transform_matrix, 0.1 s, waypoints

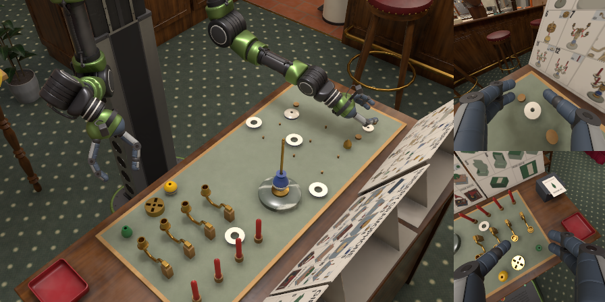R 446 -396 276, 53 -23 -82, -40 -92 0, 60, tips 0 -39 145, 12 38 147, -12 38 147. L 698 397 93, 48 74 -46, 76 -62 -19, 44, tips 0 31 145, 12 -30 147, -12 -30 146. Base. Camera 1182 -725 1112, -50 48 -72, 72 70 -4
right matrix: 0.752 -0.397 0.526 0.446 -0.323 -0.918 -0.231 -0.396 0.575 0.004 -0.818 0.276; gripper: 0.060; thumb: 0.000 -0.039 0.145; index: 0.012 0.038 0.147; middle: -0.012 0.038 0.147
left matrix: 0.430 0.764 0.482 0.698 0.261 -0.616 0.743 0.397 0.864 -0.194 -0.464 0.093; gripper: 0.044; thumb: 0.000 0.031 0.145; index: 0.012 -0.030 0.147; middle: -0.012 -0.030 0.146
base: 0.000 0.000 0.000

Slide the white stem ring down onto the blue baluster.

right matrix: 0.755 -0.392 0.526 0.446 -0.322 -0.920 -0.224 -0.396 0.572 0.000 -0.820 0.246
left matrix: 0.430 0.764 0.482 0.698 0.260 -0.616 0.744 0.397 0.865 -0.194 -0.463 0.063; index: 0.012 -0.031 0.147; middle: -0.012 -0.029 0.146
